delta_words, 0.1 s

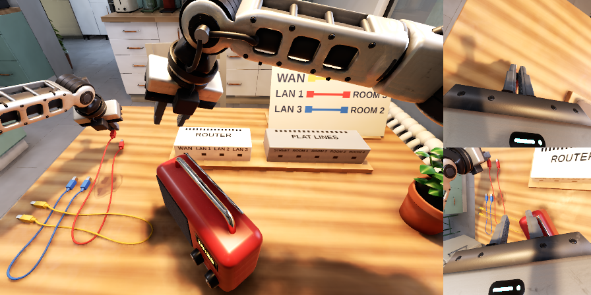R -101 217 340, -43 85 31, 89 34 31, 34. L -352 386 552, -8 85 53, 98 -4 22, 7. Base. Camera 1223, 0 65 76, 100 0 0

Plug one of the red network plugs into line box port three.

R left 25 down 17 away 47 tipaway 4 cw 7 tipleft 16 L right 39 up 35 near 14 tipaway 1 cw 1 tipright 3 close 6 B500500500
